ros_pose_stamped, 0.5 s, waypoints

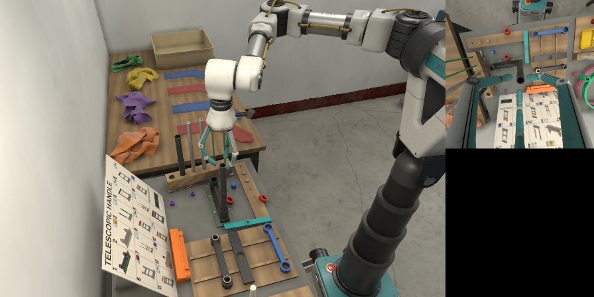R 554 -111 292, 0 1 -100, 48 88 1, 37, tips 0 -25 199, 21 12 199, -21 12 199. Base. Camera 610 594 951, -6 -76 -65, -100 10 -2
pose: {position: {x: 0.5539, y: -0.1107, z: 0.2923}, orientation: {x: 0.246, y: 0.969, z: 0.003, w: 0.001}}
gripper: {position: 0.0366}
thumb: {thumb_x: 0.0000, thumb_y: -0.0253, thumb_z: 0.1990}
index: {index_x: 0.0209, index_y: 0.0120, index_z: 0.1993}
middle: {middle_x: -0.0214, middle_y: 0.0122, middle_z: 0.1992}
base: {forward: 0.0000, left: 0.0000, turn_left: 0.000}

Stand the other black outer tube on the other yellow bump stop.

pose: {position: {x: 0.6124, y: -0.1874, z: 0.3304}, orientation: {x: 0.246, y: 0.969, z: 0.003, w: 0.001}}
gripper: {position: 0.0376}
thumb: {thumb_x: 0.0000, thumb_y: -0.0258, thumb_z: 0.1990}
index: {index_x: 0.0215, index_y: 0.0122, index_z: 0.1992}
middle: {middle_x: -0.0220, middle_y: 0.0124, middle_z: 0.1992}
base: {forward: 0.0000, left: 0.0001, turn_left: 0.000}
